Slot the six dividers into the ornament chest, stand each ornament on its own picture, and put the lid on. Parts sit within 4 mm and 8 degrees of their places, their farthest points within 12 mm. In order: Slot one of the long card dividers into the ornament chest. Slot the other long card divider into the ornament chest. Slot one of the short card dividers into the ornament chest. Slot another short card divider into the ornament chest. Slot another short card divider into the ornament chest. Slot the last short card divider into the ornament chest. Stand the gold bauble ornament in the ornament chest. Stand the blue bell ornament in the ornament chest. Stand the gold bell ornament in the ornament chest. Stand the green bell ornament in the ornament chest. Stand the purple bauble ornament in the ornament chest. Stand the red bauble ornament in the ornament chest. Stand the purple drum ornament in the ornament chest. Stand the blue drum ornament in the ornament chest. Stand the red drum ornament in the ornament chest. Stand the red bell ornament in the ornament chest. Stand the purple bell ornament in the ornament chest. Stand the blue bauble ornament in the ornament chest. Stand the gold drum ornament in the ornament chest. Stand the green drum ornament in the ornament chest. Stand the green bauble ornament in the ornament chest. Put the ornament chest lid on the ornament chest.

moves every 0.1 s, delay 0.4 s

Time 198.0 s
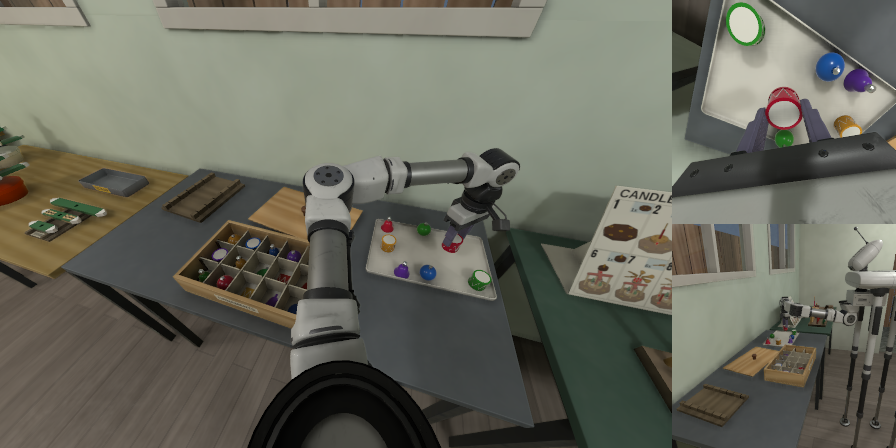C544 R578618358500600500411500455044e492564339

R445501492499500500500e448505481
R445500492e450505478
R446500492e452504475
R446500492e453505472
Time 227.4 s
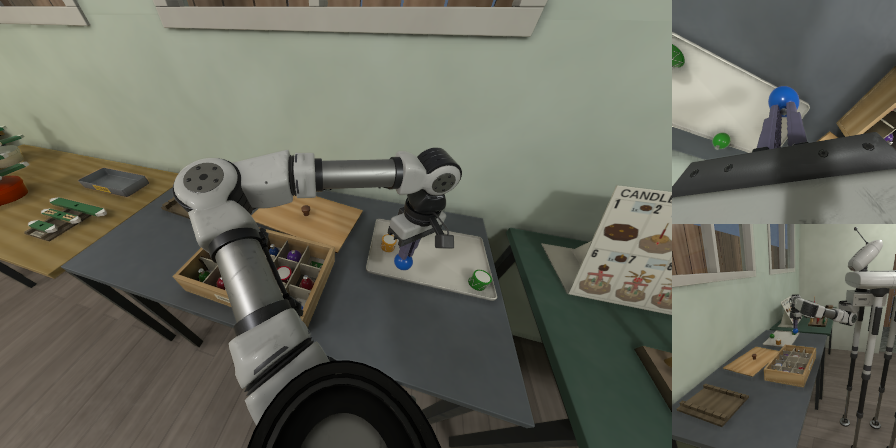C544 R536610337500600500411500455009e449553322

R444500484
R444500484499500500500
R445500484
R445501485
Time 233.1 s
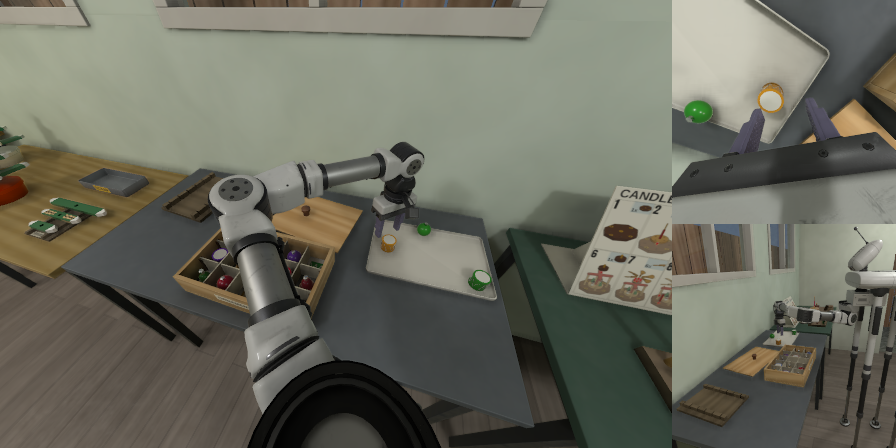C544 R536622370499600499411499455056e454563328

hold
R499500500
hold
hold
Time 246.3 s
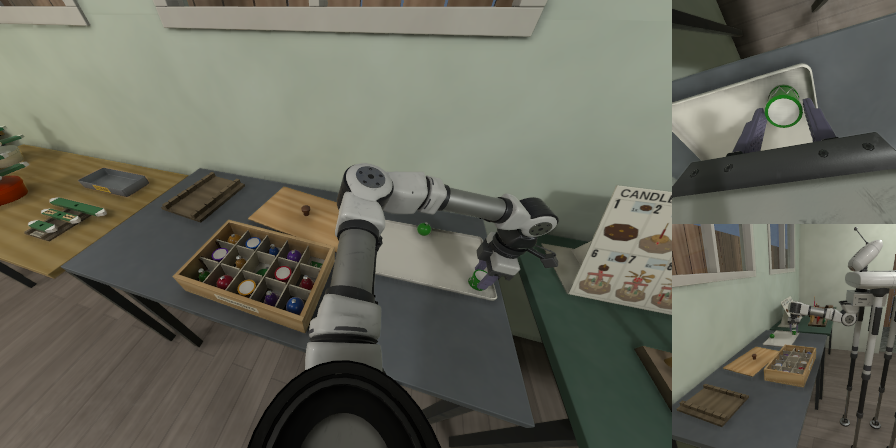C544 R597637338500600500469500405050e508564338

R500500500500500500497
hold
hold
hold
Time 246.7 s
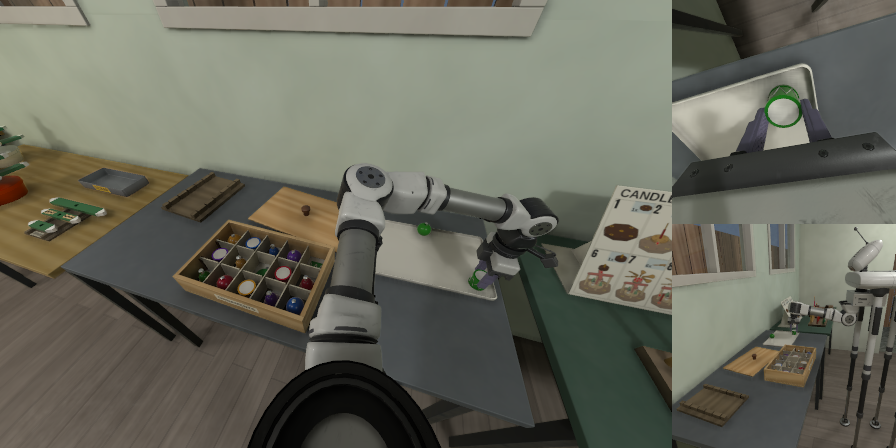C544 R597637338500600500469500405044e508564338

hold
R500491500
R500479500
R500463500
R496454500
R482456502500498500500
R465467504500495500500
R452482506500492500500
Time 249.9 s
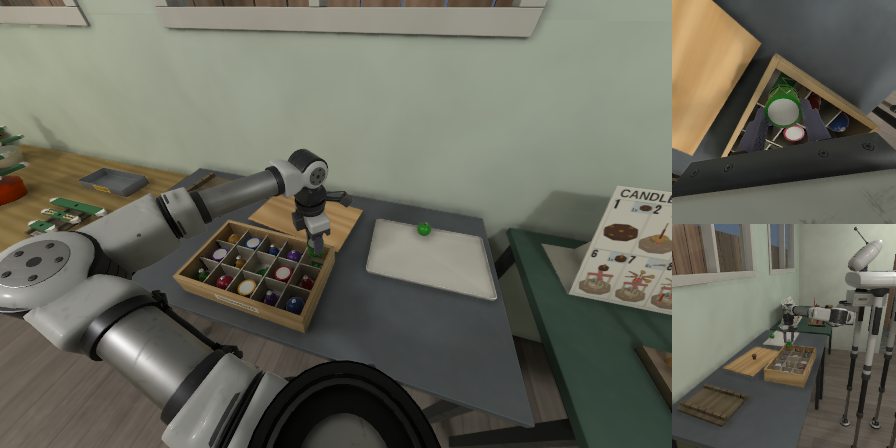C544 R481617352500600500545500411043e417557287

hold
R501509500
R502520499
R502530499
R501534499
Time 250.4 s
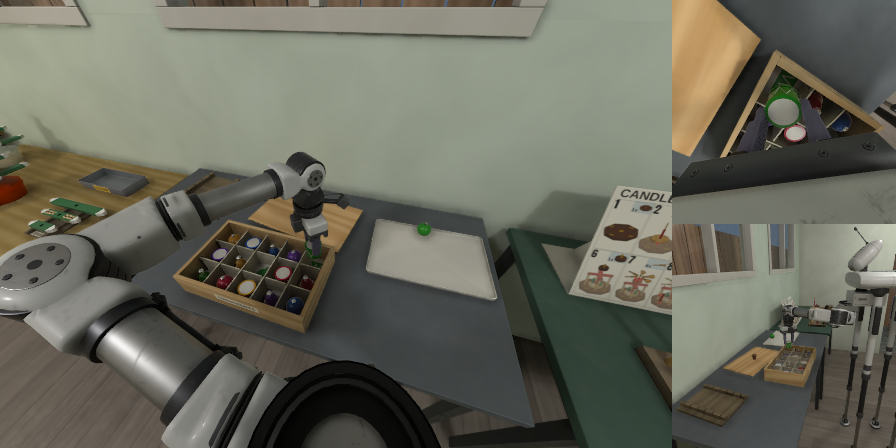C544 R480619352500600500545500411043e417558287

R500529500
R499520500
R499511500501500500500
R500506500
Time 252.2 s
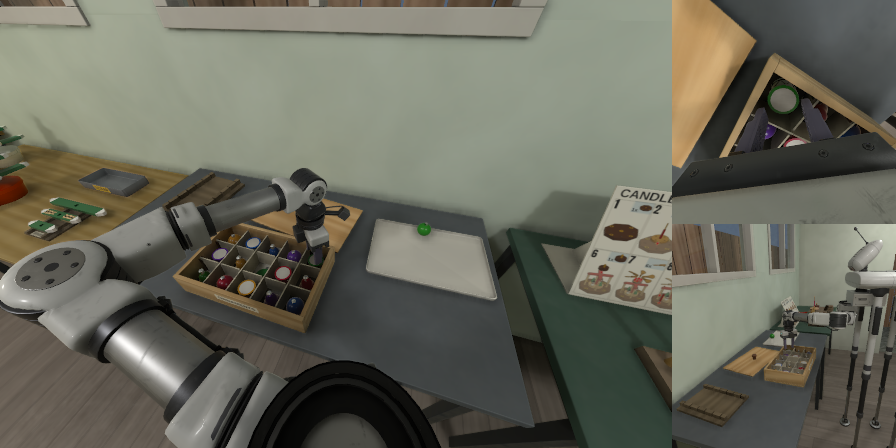C544 R481626352500600500545500411046e417561288

R552500521500515500497
R552501521500515500500
R552501521500514500497
R551500521501514500500
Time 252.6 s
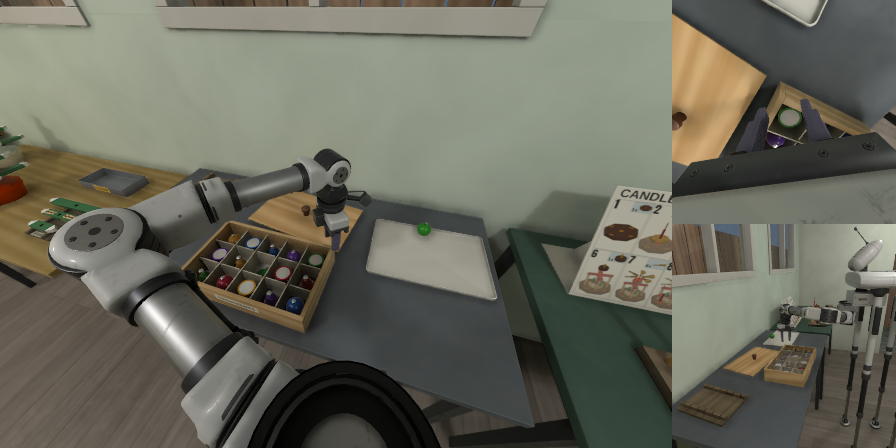C544 R496619358500600500535500406043e424557299

R551500520501514500497
R551500520500514500500
R551500521500514500497
R551500521501514499500
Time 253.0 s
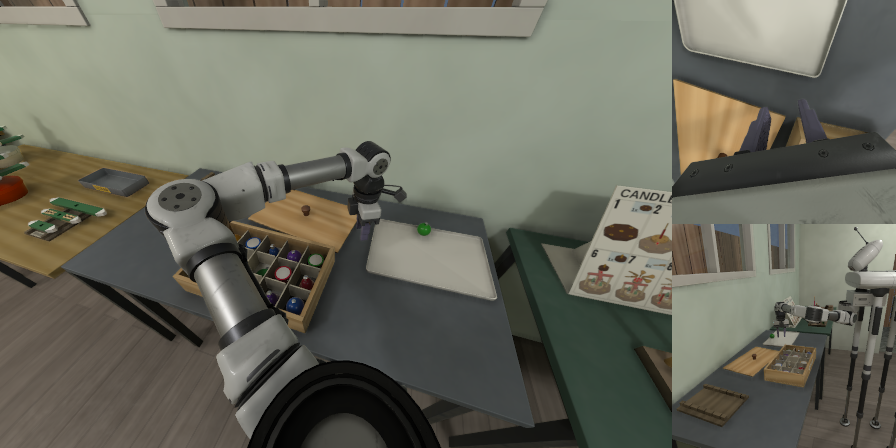C544 R518619367500600499515499401038e440558317

R551500521501514499497
R551500520500514500500
R552501521500514500497
R549504520501512500500
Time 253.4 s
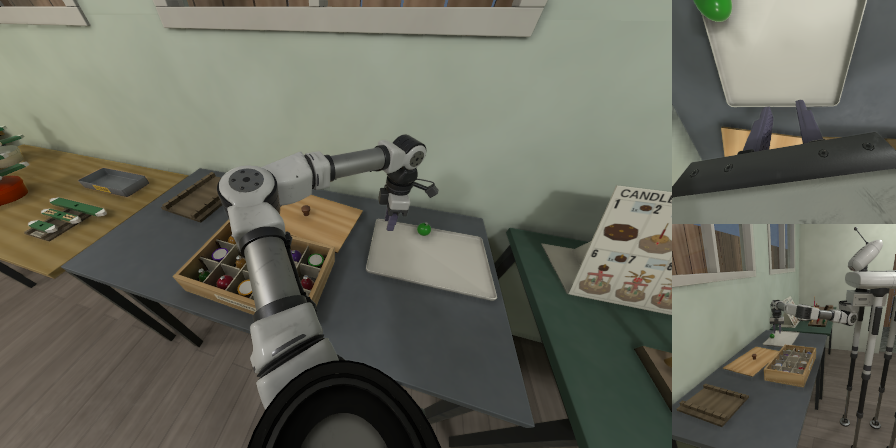C544 R539619375499600499494499400032e459560329

R544510518501507500497
R533513514501503500500
R519514508
R507512504
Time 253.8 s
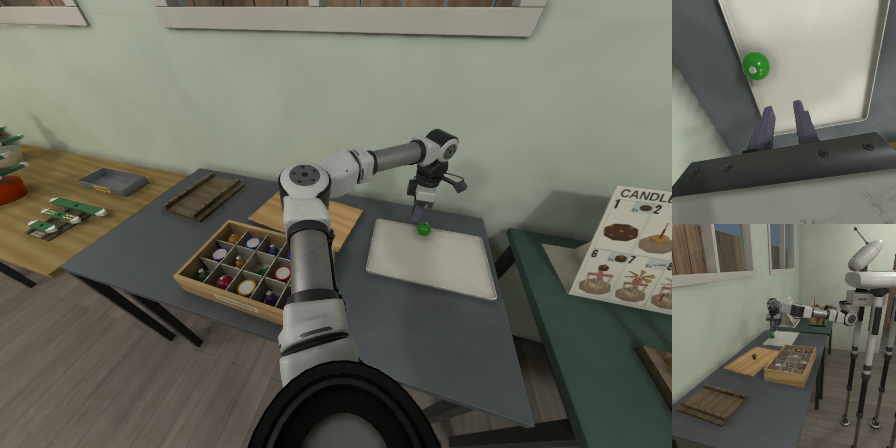C544 R561620384500600499474499403026e481562337

R502508502
hold
R500501500
hold
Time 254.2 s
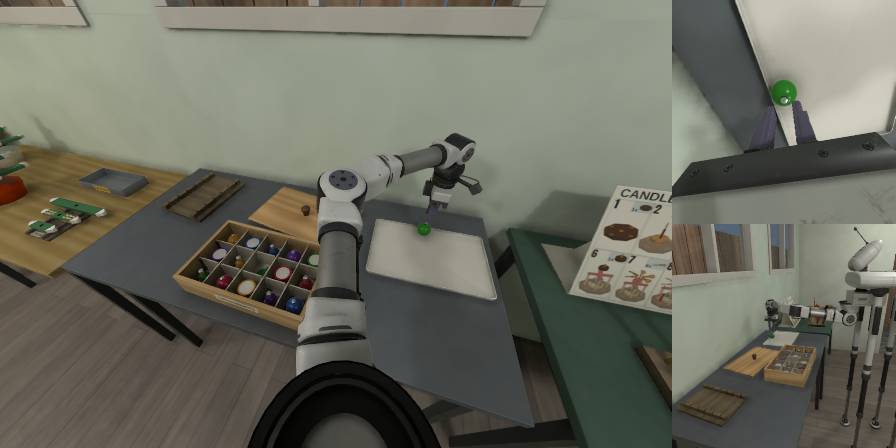C544 R573625388499600500469499405023e497566339

hold
R499506499
R498512498500501500497
R498514499
R500512499
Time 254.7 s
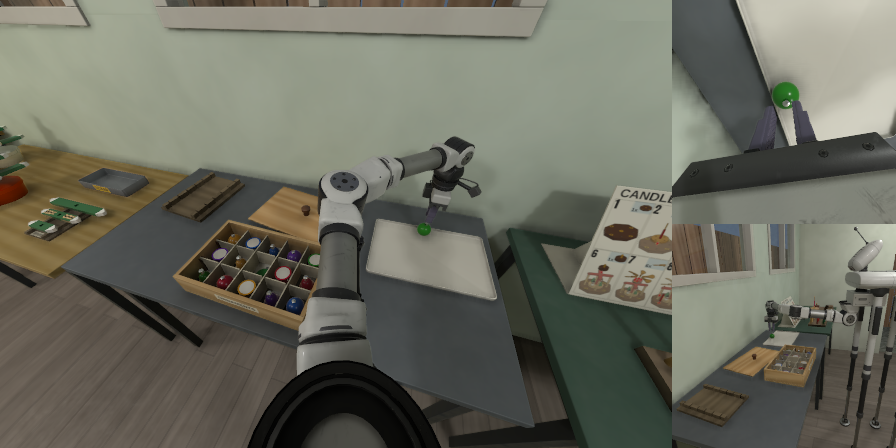C544 R573627389500600500470500405023e498567339

R500508499
R500504500500500500497
hold
hold
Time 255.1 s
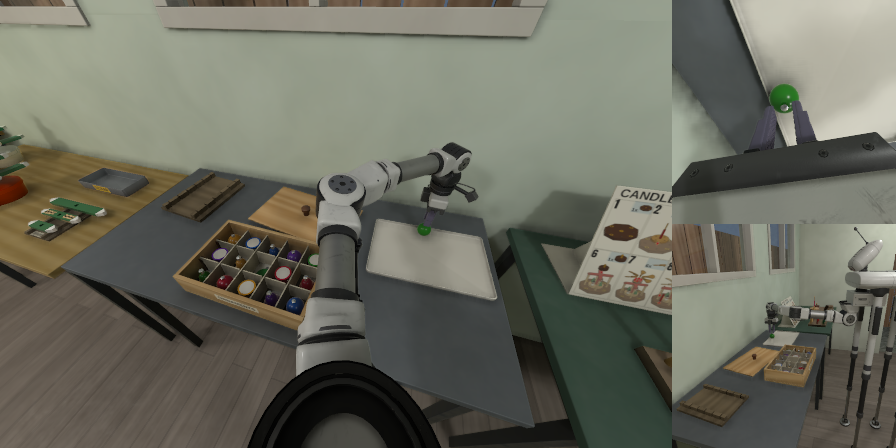C544 R573631388500600500469500405023e497569339

R500500500500500500497
hold
R500500500500500500497
hold
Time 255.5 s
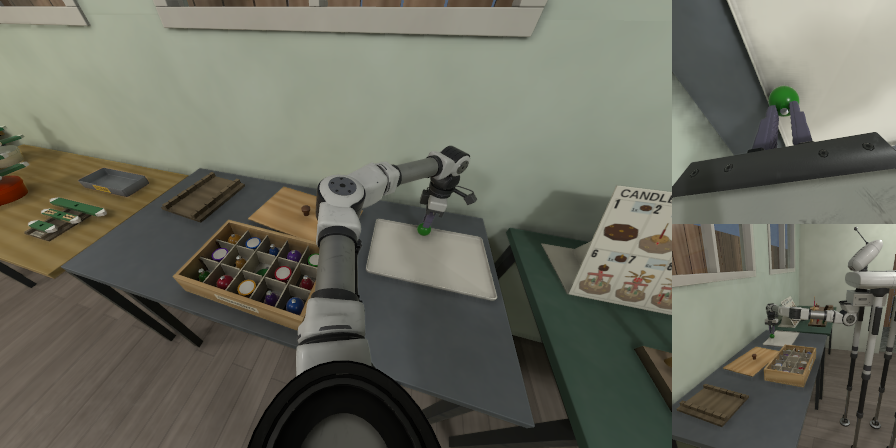C544 R573632388500600500469500405017e497570339

R500500500500500500497
hold
hold
hold
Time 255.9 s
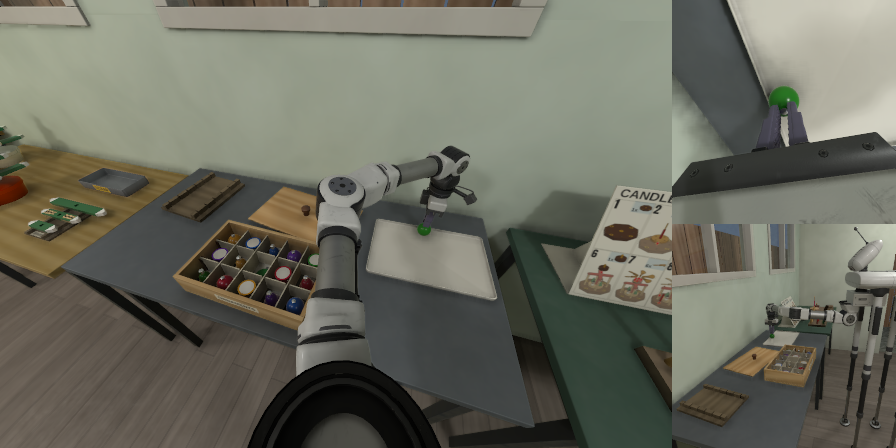C544 R573633388500600500469500405011e497570339

R500491500
R500480500
R500465500
R497456499
R485456495500501500500
R470465490500502500500
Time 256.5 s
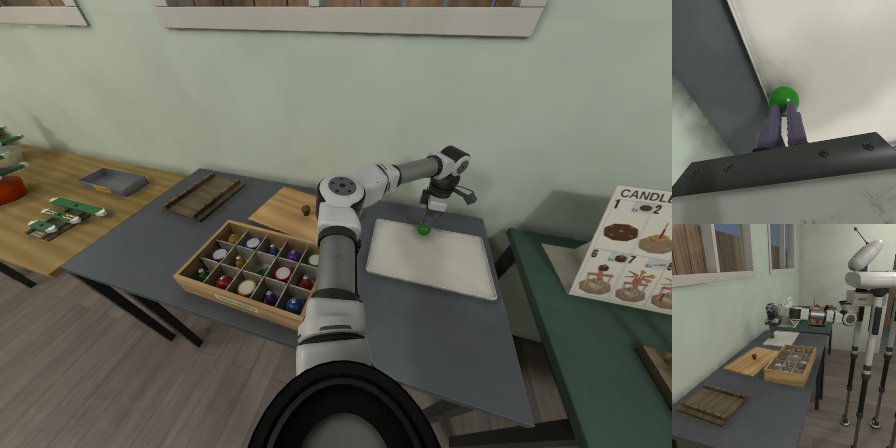C544 R573631388500600500469500405010e497570339

R457480486499506500500
R450493484499509500500
R447500483499510500500
R447501483499510500500
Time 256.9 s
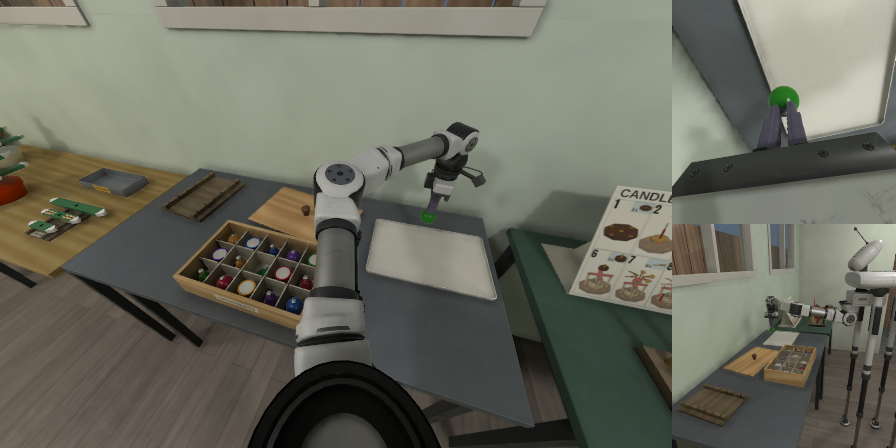C544 R570615387500600500468500405010e495562338

R447501483499510500500e447505482
R447501483499510500500
R446501483499510500500
R447500482499510500500
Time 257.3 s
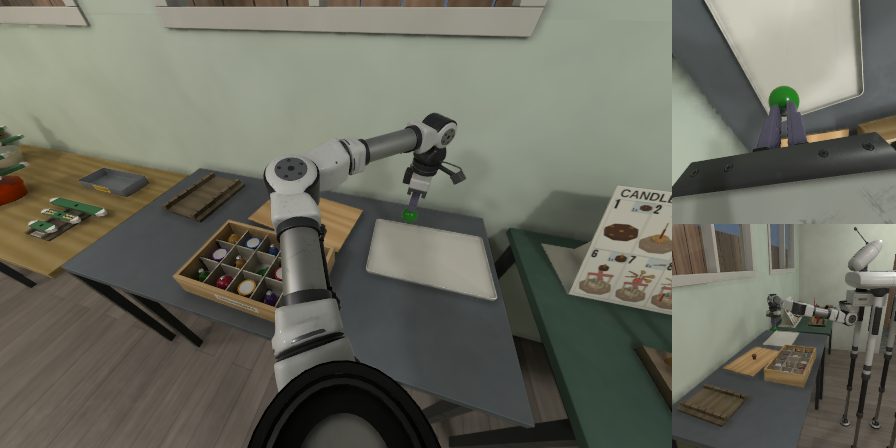C544 R551610381500600500458500409010e474558334

R447500482499510500500
R447500483499510500500
R447500483500510500500
R448500483500510500500
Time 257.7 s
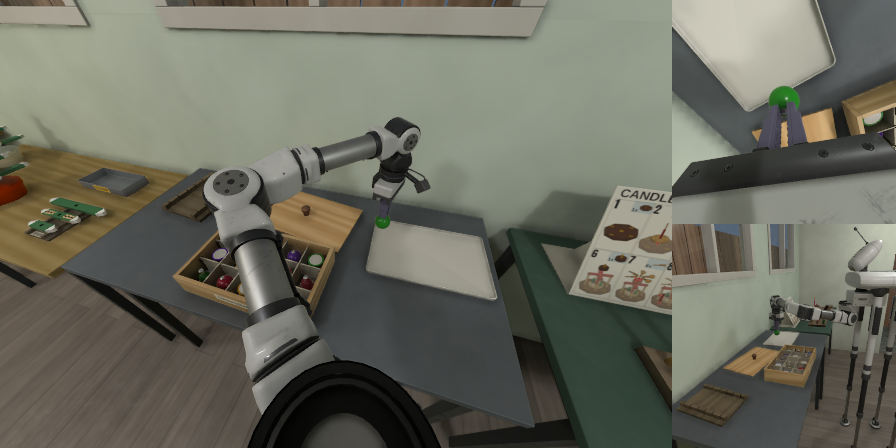C544 R528610374500600500445500416010e452559326

R448500483499510501500
R447501483499510501500
R447500483499510500500
R447500483499510500500
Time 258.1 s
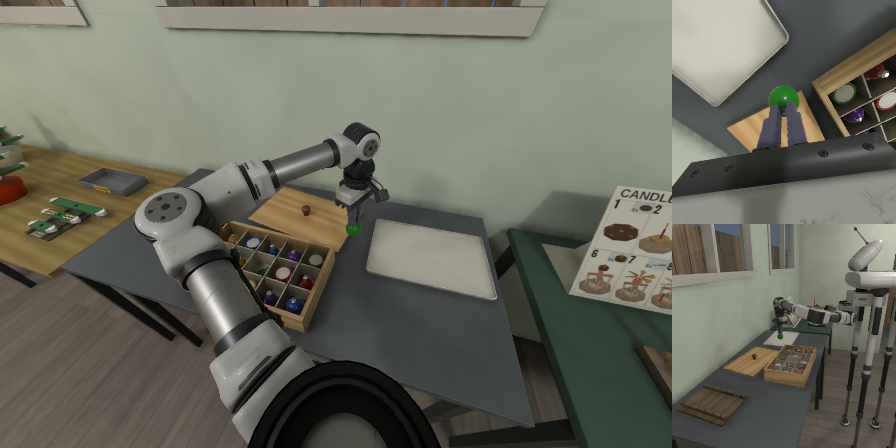C544 R506610367501600500434501425010e434561312

R448500482499510500500
R448500483500510500500
R448500483500510500500e483500457
R448501483500509500500e487493457
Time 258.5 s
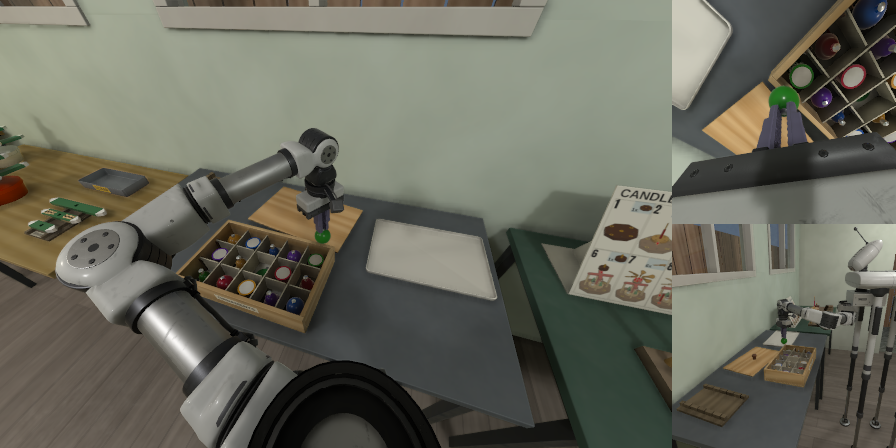C544 R484610360500600500423500436010e421563296

R451503484499507500500e490494461
R456505486499505500500e492503468
R469507490
R483508494
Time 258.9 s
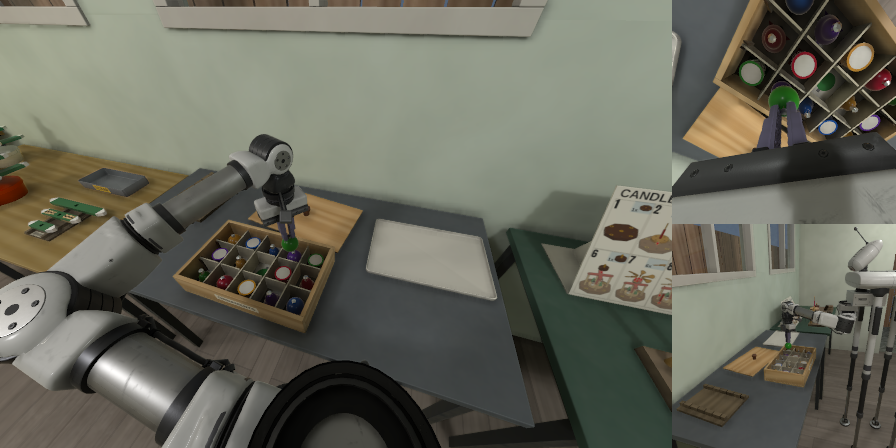C544 R462610353500600500415501448010e412566278

R493507497
R498505499500500501500
hold
hold
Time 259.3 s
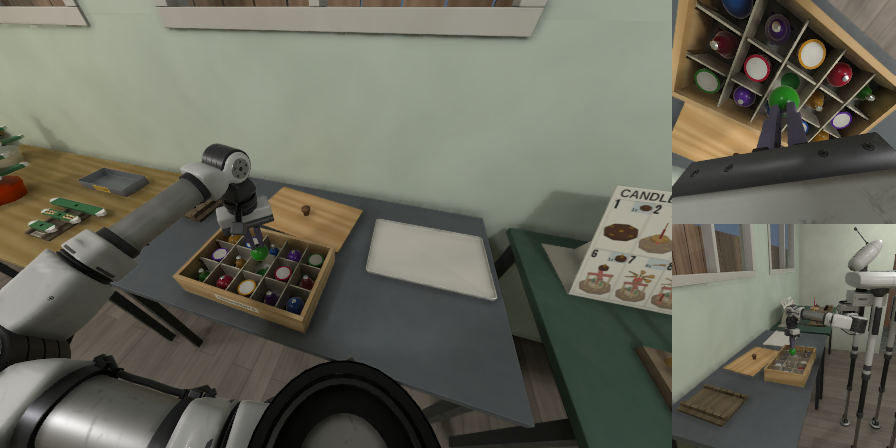C544 R443612347501600500411501455010e408566264

hold
R500509502
R500519503
R500530502
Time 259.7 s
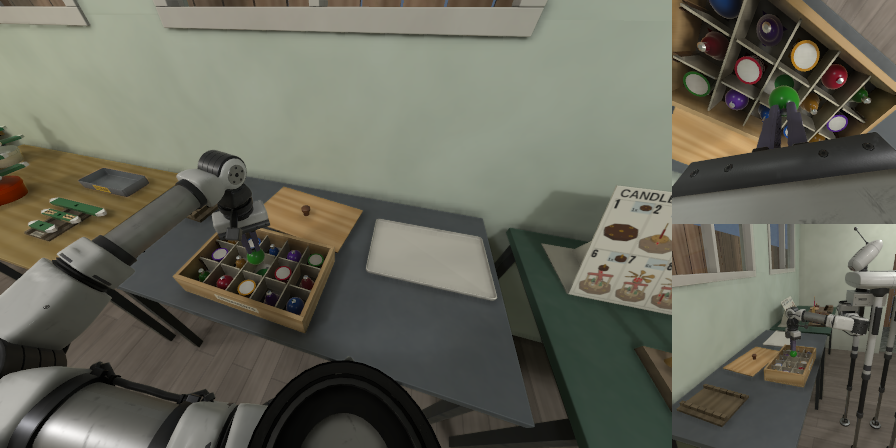C544 R442614346500600500411500455010e408567263

R500534500
R500529500
R500520500
R500511500
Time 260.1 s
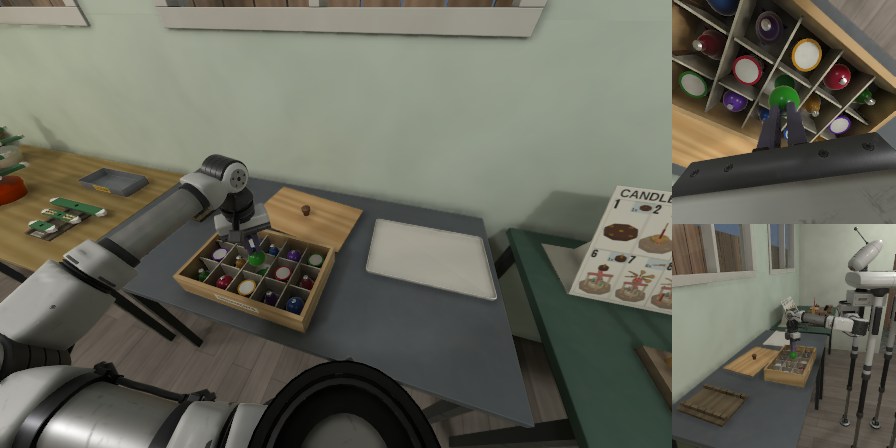C544 R442618347500600500411500455010e408569264

R500506500
R500502500
hold
hold
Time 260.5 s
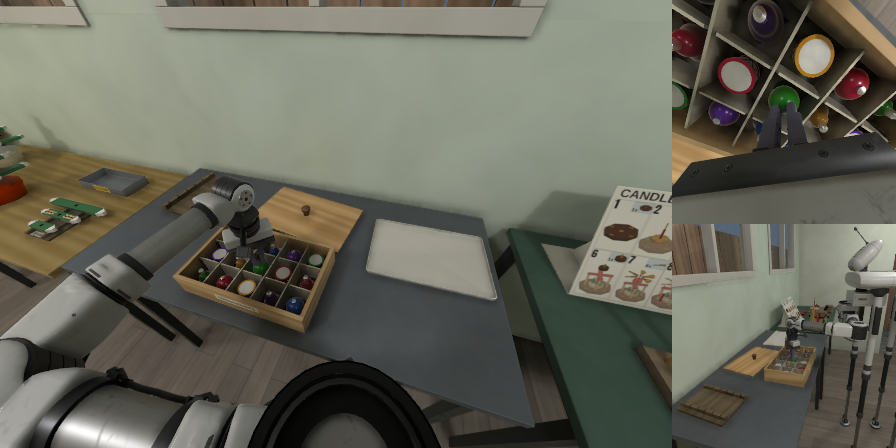C544 R442630347500600500411500455010e407574264

R500500500500500500508
hold
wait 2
R500497500
R500493500
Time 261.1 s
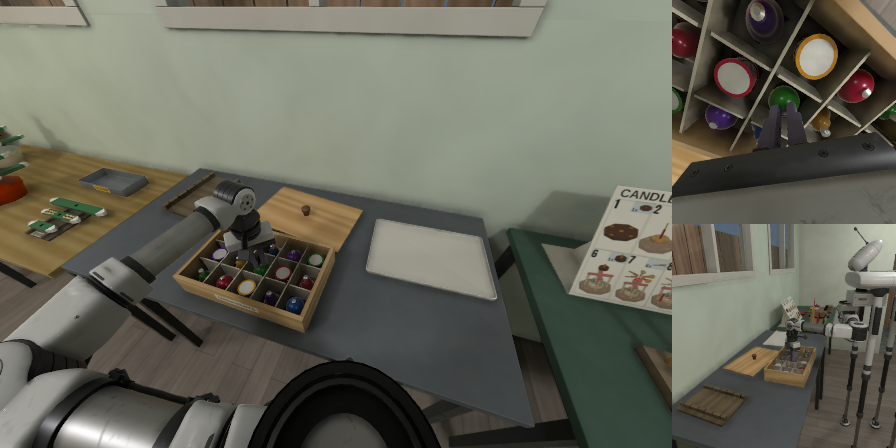C544 R442631347500600500411500455010e407575264

R500487500
R500482500
R501479505500500500503
R504478513
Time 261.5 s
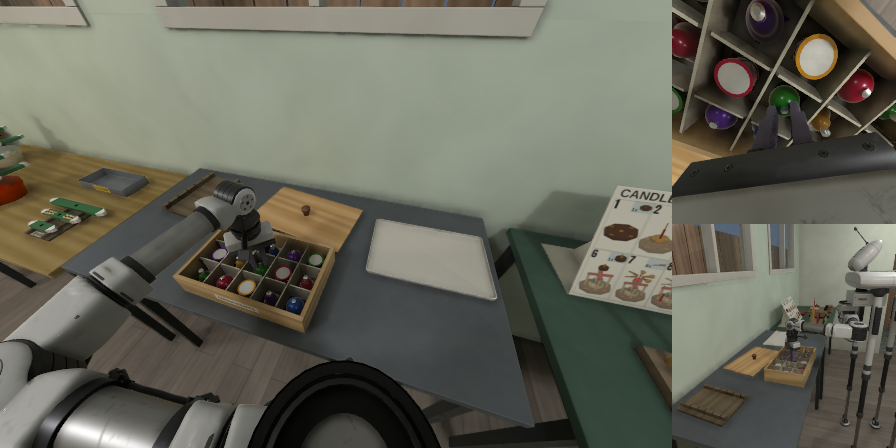C544 R442631347500600500411500455018e407575264

R509483525500501500508
R514492538500502500500
R518499547500503500506
R518501550500504500500
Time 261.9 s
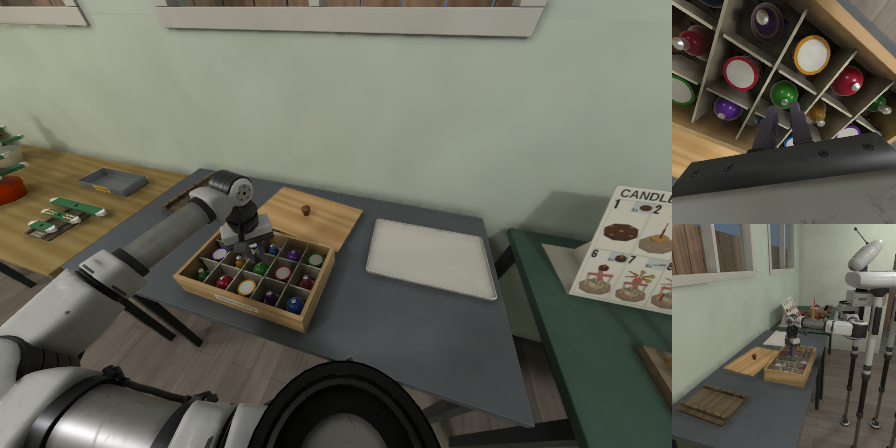C544 R442624348500600500411500454018e408571264

R518500550501504500506
R518500549501503500500
R518500549501503501506
R518500550500503501500
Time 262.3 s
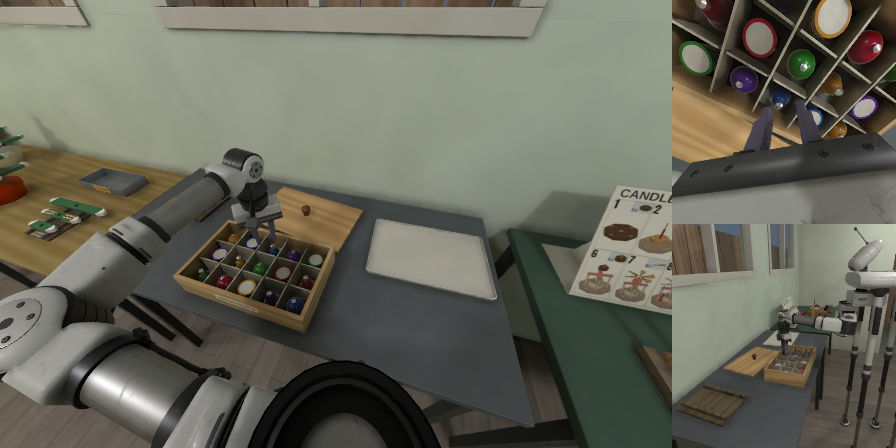C544 R448620362500600500410500457032e412569280

R518501550501503500508
R518502549501503500500
R516506545501503501500
R514512540
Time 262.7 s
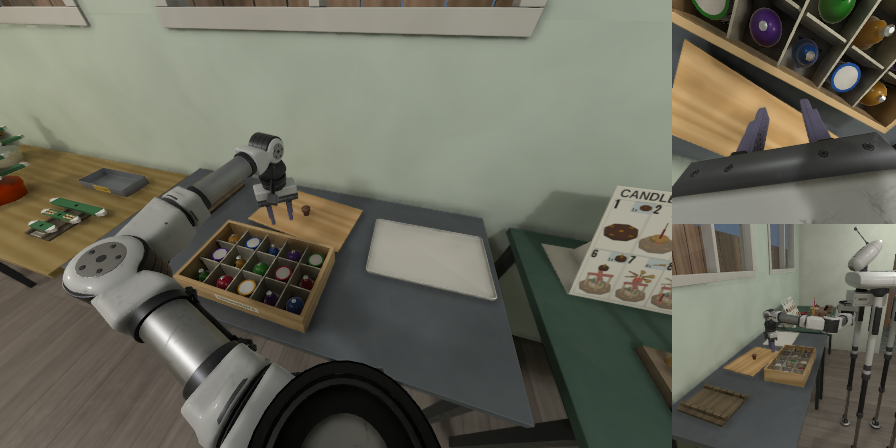C544 R455619383500600500408500462044e422568299

R510516529
R505516515
R501512506501500500503
R499507502
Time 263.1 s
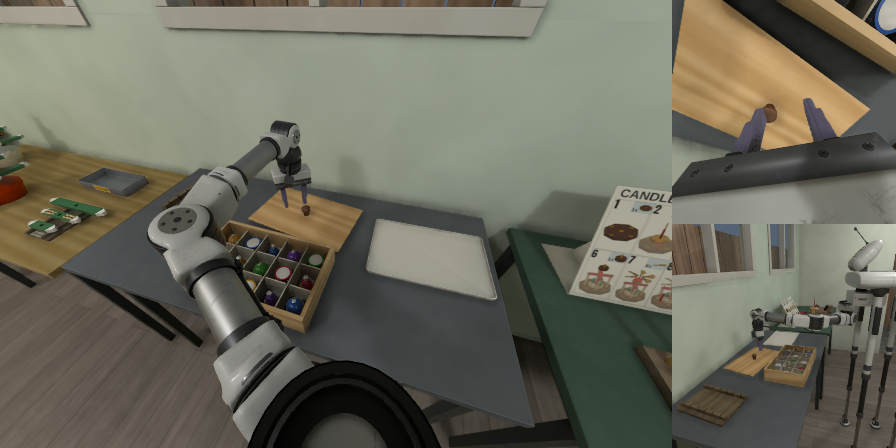C544 R463620403500600499406500466052e437569317

hold
R500502500
hold
hold
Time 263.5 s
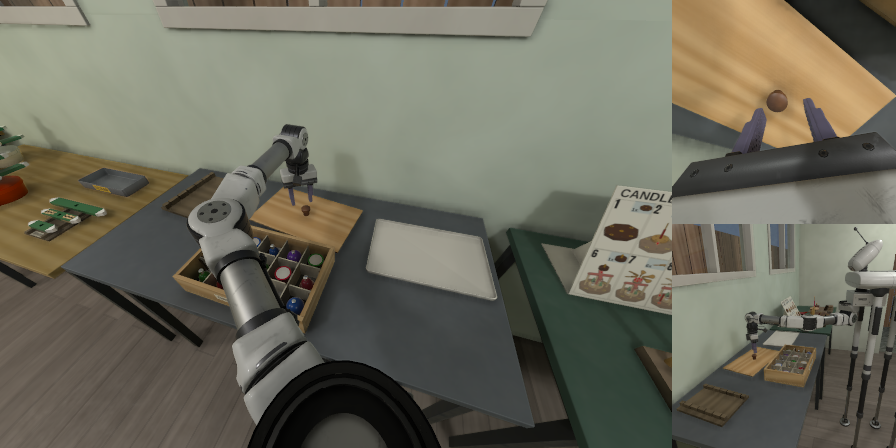C544 R466626411500600500406500466052e445572323

hold
hold
hold
R504504502
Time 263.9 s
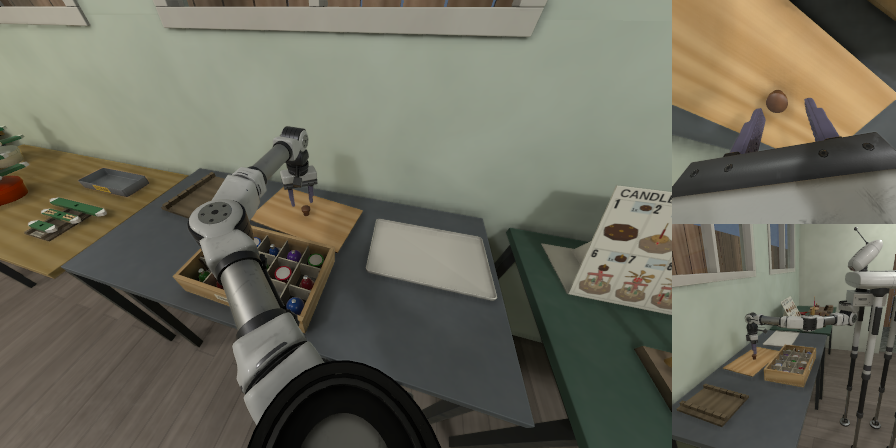C544 R466627411500600500406500466055e444573323

R508510504500500500492
R507517503
R504521502500500500489
R502517501
R501512501
R500507500
R499504500
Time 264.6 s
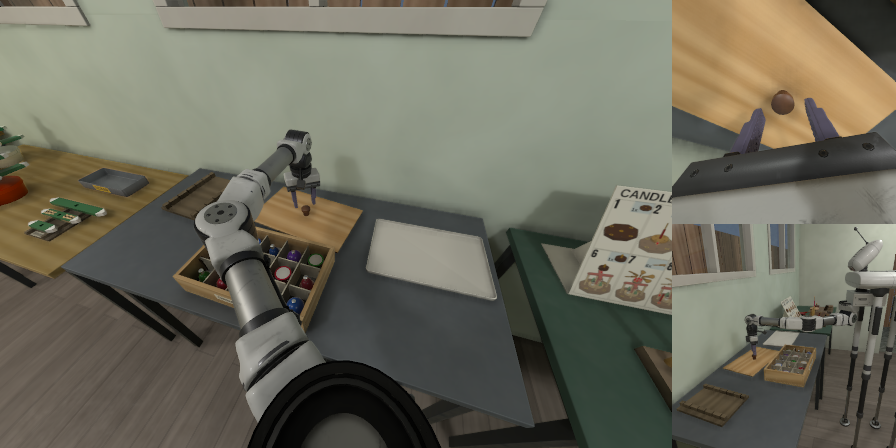C544 R468631412500600500406500466054e446575324

hold
R500500500
R500500500500500500460
R500500500500500500460
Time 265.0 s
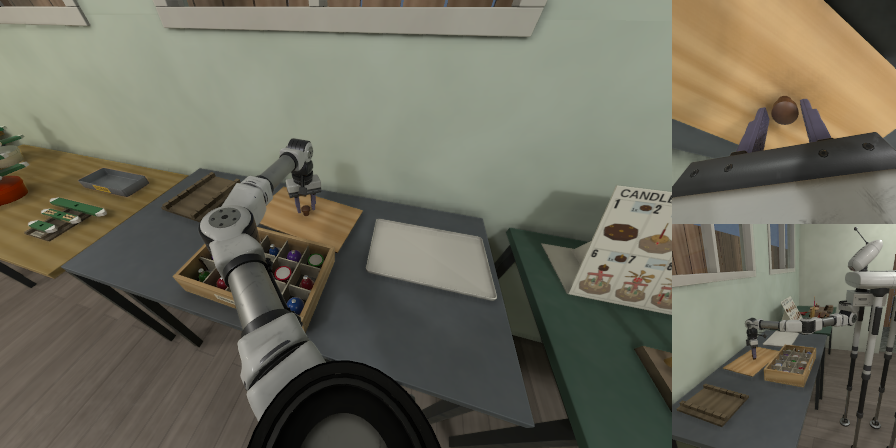C544 R469637412500600500406500466044e446578325

R500500500500500500460
R500500500500500500466
hold
hold
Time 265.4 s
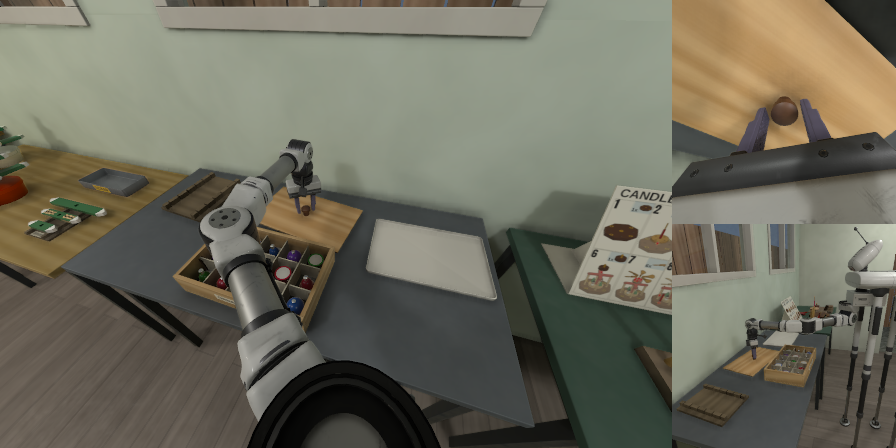C544 R468637412500600500406500466041e446578325

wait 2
R501492500
R501481500
R500464500
R499451499
R497447494
R494453486
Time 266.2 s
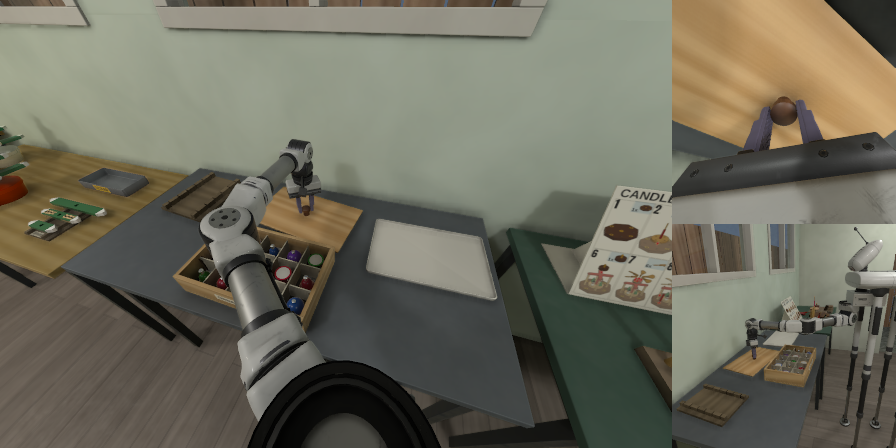C544 R469637412500600500406500466032e446577324

R488471471500498500500
R483488457499497500500
R480497450499497500500
R480499450500497499500e460503458
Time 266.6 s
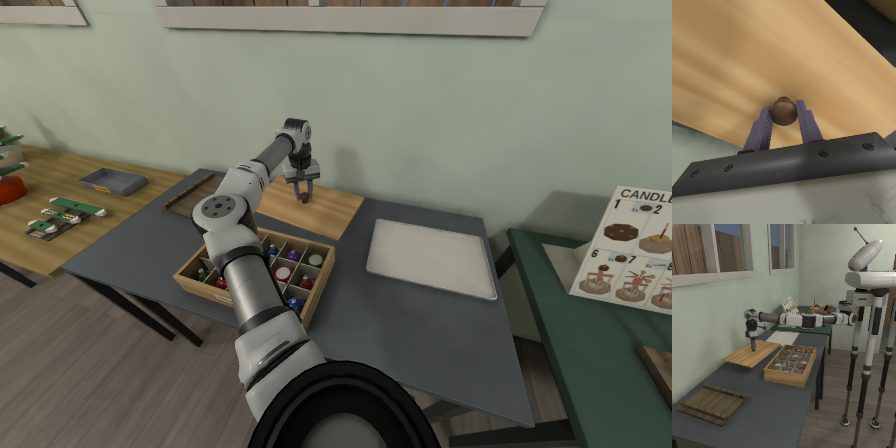C544 R468620411500600500406500466032e446569324

R480499450500497499500
R480499449499497499500
R480498449499497500500
R480499450499496500500
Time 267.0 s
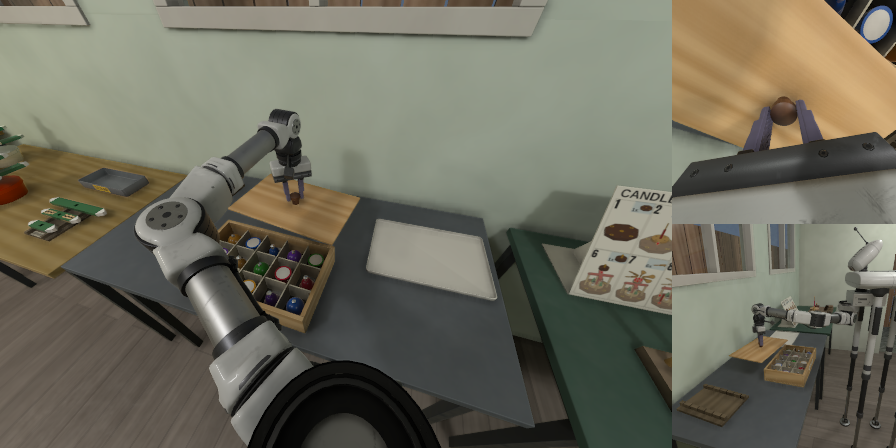C544 R462612396499600500407500463032e432564311

R480499450500496500500
R481500450500497499500
R482502454500498499500
R484505460
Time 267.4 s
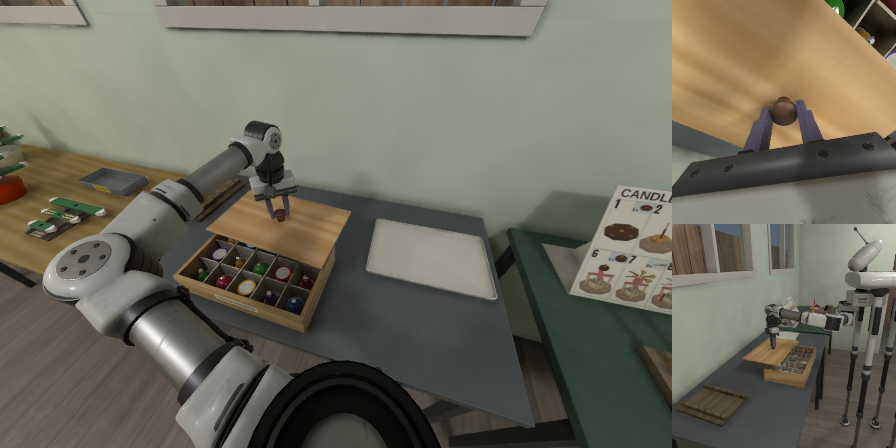C544 R453612375500600500409500459032e418565292

R490507473499499500500
R495508485
R498506495
R499504498
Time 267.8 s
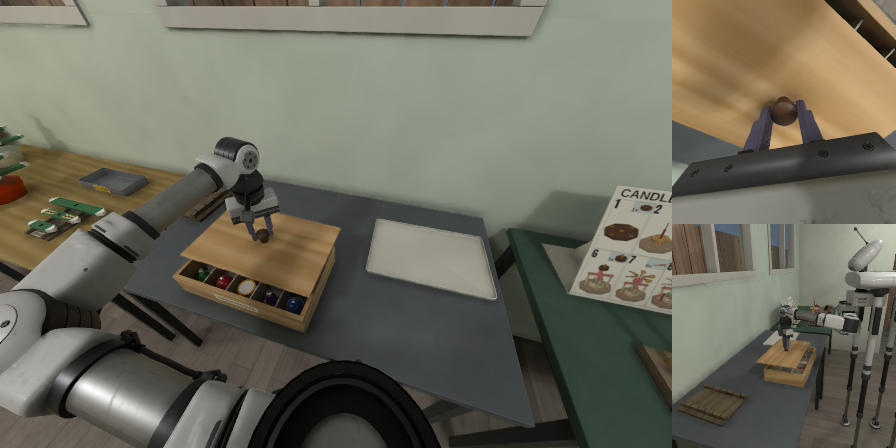C544 R445613355500600501411500455032e410566272

hold
R500499500
hold
hold
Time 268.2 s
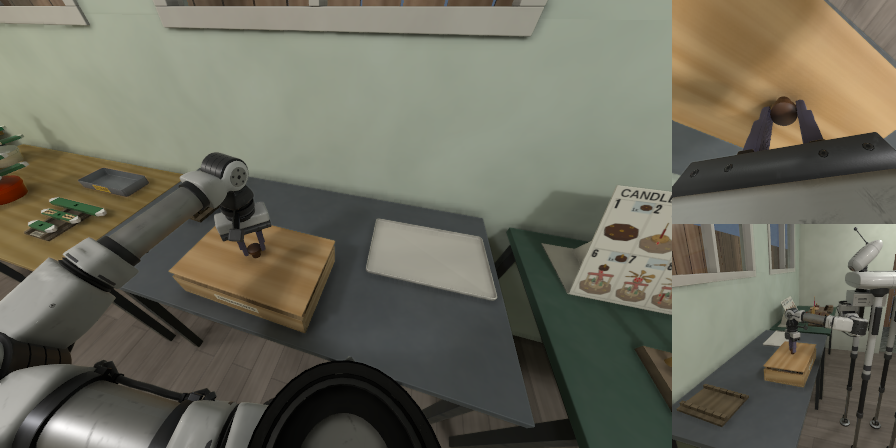C544 R442616347500600500411500454032e408568264

R500500500
R499502500
R500504500
R500504500
R500504499
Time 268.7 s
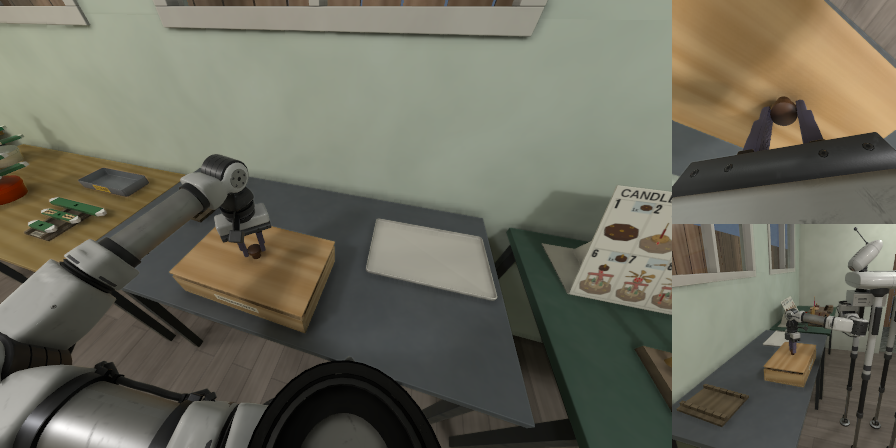C544 R442617347500600500411500454032e408568264

R500504499
R500503500
R500501500
hold
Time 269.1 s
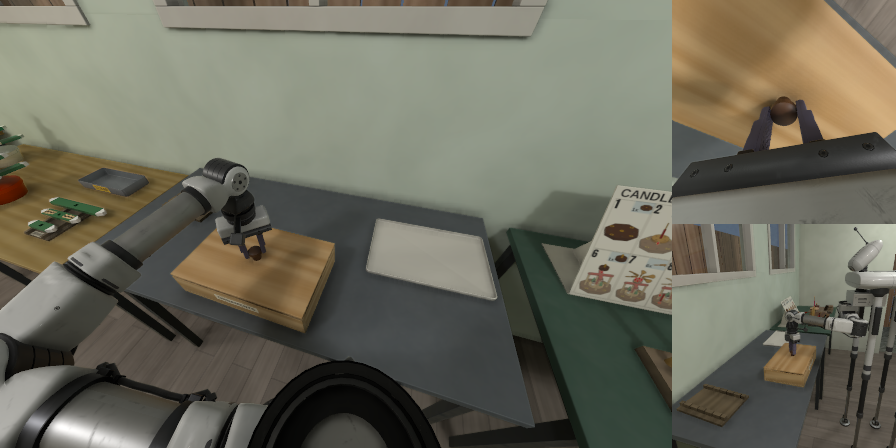C544 R442619347500600500411500454032e408569264

hold
R500498500
hold
hold
hold
R500500500500500500516
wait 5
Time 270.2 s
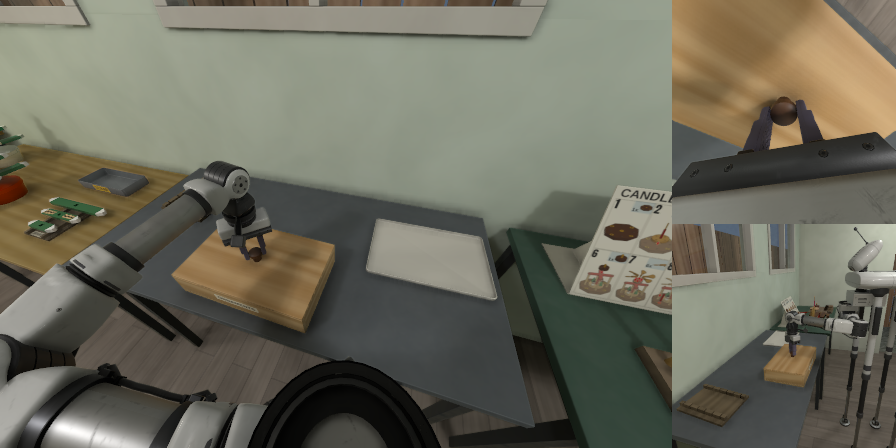C544 R442620347500600500411500454032e408570264

R500498500
R500493500
R500483500500500500506
R500470500
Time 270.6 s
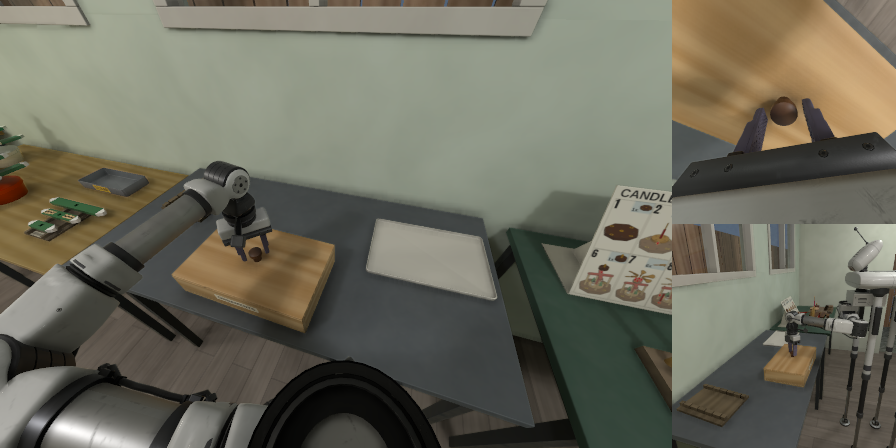C544 R442620347500600500411500454048e408570264

R500462500500500500510
R500462500e505472500
R500469500500500499509e506469497
R500479500e505477497
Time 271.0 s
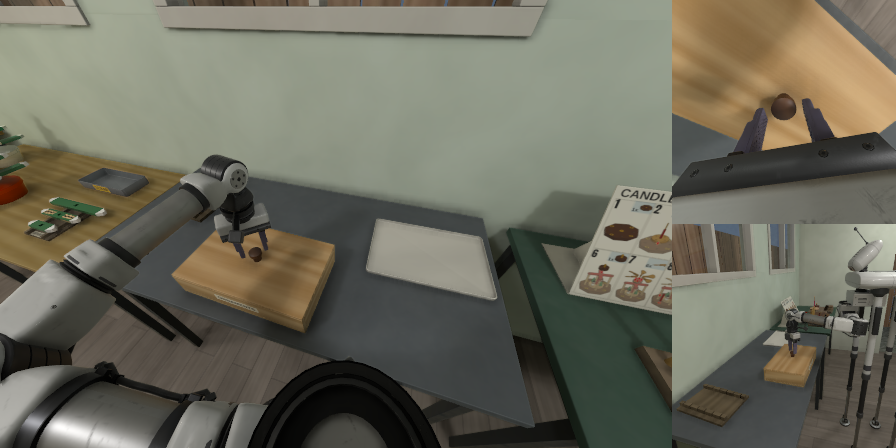C544 R442613347500600500411500454048e408566264

R500488500500500500500
R500493500
R500496500
hold
